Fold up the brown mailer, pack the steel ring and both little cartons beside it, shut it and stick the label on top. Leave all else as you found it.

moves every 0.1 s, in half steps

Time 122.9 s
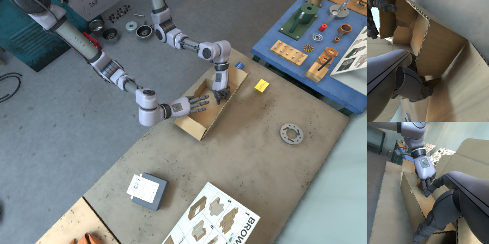C570 R495680340531589533588460527096t511493624i524584626m505653602r480644597l456622585e407658375 L543693360556580477554487583023t512459623i526397625m505445619r488457556l472460551e468659437

R512498500 L497518508499500494500t503488495
R508500497t499499499 L497518504499500494500i501493497
R507502495 L495518505501500494500
L495516505501500496500
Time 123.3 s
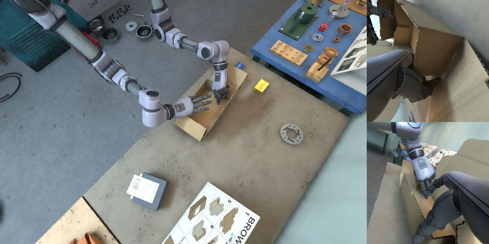C570 R497680339530589533587460528096t511491623i524584626m505653602r480644597l456622585e410657373 L544693361559577474554487583024t512458622i526394624m505444619r488457556l472460551e466660438

R500500500t500502500 Li500502501
Li500501500m500510493
Lt503488495i500499500
L497516504i500498499
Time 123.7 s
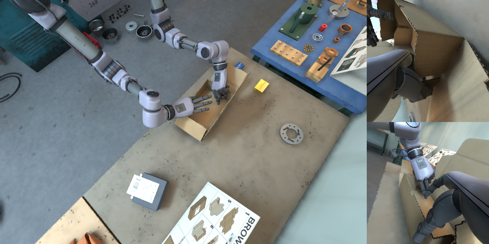C570 R497680339530589533587460528096t511491623i524584626m505653602r480644597l456622585e410657373 L543693361559576473554488583023t512458622i526396625m505444618r488457556l472460551e466660439

Li501494498
Li501493497
hold
hold
hold
